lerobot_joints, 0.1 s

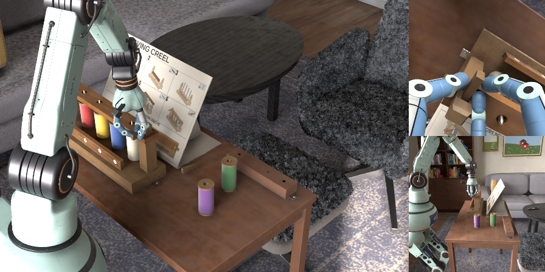R joints -30 15 120 -16 40 -49, 346 175 182, 3 -10 -99, -2 99 -10, 16, tips 0 -20 147, 11 9 144, -11 9 144. Torso joints 268. Base. Camera -518 -1058 1229, 55 60 -58, 74 -68 0
{"j1.pos": -29.7, "j2.pos": 15.4, "j3.pos": 120.2, "j4.pos": -15.7, "j5.pos": 39.9, "j6.pos": -49.1, "grip.pos": 11, "thumb_x.pos": 0.0, "thumb_y.pos": -19.9, "thumb_z.pos": 146.6, "index_x.pos": 10.9, "index_y.pos": 8.7, "index_z.pos": 143.9, "middle_x.pos": -10.6, "middle_y.pos": 9.0, "middle_z.pos": 143.9, "t1.pos": 268.3, "forward.pos": 0.0, "left.pos": 0.0, "turn_left.pos": 0.0}

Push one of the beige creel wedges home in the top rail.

{"j1.pos": -29.4, "j2.pos": 14.8, "j3.pos": 120.9, "j4.pos": -14.1, "j5.pos": 39.4, "j6.pos": -50.7, "grip.pos": 11, "thumb_x.pos": 0.0, "thumb_y.pos": -20.1, "thumb_z.pos": 146.6, "index_x.pos": 11.2, "index_y.pos": 8.8, "index_z.pos": 143.9, "middle_x.pos": -11.2, "middle_y.pos": 8.9, "middle_z.pos": 144.0, "t1.pos": 268.3, "forward.pos": 0.0, "left.pos": -0.1, "turn_left.pos": 0.0}
